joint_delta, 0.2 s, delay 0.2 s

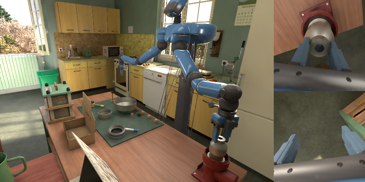R joints 51 50 50 0 -100 -51, 469 -698 954, 0 0 -100, 0 100 0, 94. L joints 87 58 45 0 -103 0, 114 858 1014, 0 0 -100, -100 5 0, 42. Torso joints 702. Base. Camera 586 1398 1453, -15 -93 -34, -99 15 2

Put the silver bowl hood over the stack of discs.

R500500499500500500500 L500495452499553500514 B500500500
